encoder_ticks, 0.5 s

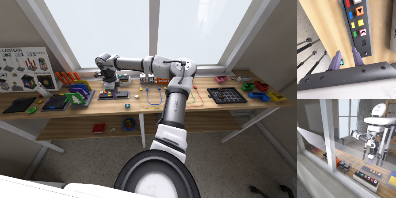R joints 16 106 -92 99 -74 85 -15, 662 293 69, -1 0 -100, 99 14 -1, 35. Torso joints 585. Base. Camera 248 12 525, 66 10 -74, 16 -99 0
2228,3253,997,3177,1204,3016,1873,35,585,0,0,2048

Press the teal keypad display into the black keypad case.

2377,3255,1009,3342,1195,2981,1920,35,585,0,0,2048
